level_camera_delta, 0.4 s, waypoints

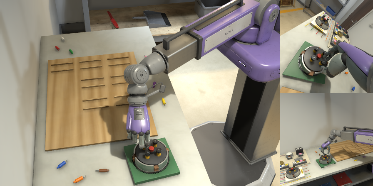R 14 892 751, 1 100 0, 7 0 -100, 28, tips 15 26 122, 24 69 123, 6 69 123, -8 32 78, -19 33 70. Base. Camera 1847, 0 67 74, 100 0 0

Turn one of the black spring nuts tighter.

R498510498499518502501t500500500i500500500m500500500r500499499l500500500 B500500500
